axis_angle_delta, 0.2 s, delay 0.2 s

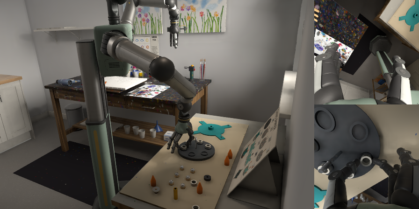R 397 -301 846, -4 -2 -100, -92 -38 4, 29, tips 0 -25 145, 23 78 144, 0 22 147, -23 78 145. L 426 387 1311, 0 0 -100, 0 -100 0, 126, tips 0 76 145, 23 -74 147, 0 -74 147, -23 -74 147. Base. Camera 267 -1434 1491, 0 94 -33, 100 -2 -5

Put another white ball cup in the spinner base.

right position: 0.0 -0.1 0.0; thumb: 0.0 0.1 0.0; index: 0.0 2.5 -1.5; middle: 0.0 -0.1 0.0; ring: 0.0 2.5 -1.5
left position: 0.0 0.0 0.0; rotation: 0.83 0.55 0.01 0.1
base: 0.0 0.0 0.0
